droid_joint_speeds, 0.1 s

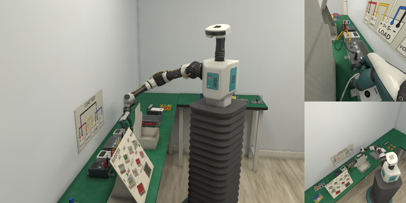R joints -20 72 70 133 -47 -42, 320 -545 96, 1 50 -87, 100 -1 1, 9, tips 15 30 124, 15 64 125, 6 43 73, -10 40 66, -21 39 60. Torso joints 451. Base. Camera 1685 870 920, -72 -63 -30, -65 76 -1

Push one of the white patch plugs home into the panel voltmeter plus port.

[0.13, -0.12, -0.09, -0.17, -0.08, 0.01, 0.91, 0.000, 0.000, 0.000, 0.000, 0.000, 0.000, 0.000, 0.000, 0.000, 0.000, 0.000, 0.000, 0.000, 0.000, 0.000, 0.000, 0.000, 0.000, 0.00]
